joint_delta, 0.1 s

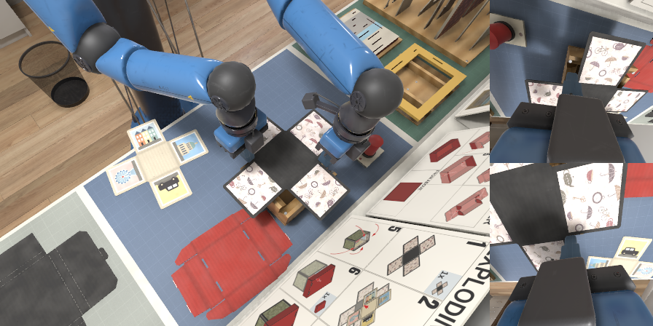R joints -18 15 94 3 -104 18, 517 -59 95, 7 8 -99, 3 -100 -7, 0. L joints -13 44 47 5 -94 15, 641 62 95, -8 -8 -99, 3 -100 7, 0. Torso joints 725. Base. Camera 759 -272 694, -34 29 -89, 66 75 -1

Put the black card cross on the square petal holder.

R509520461498524512500 L495565365498572474500 B500500500
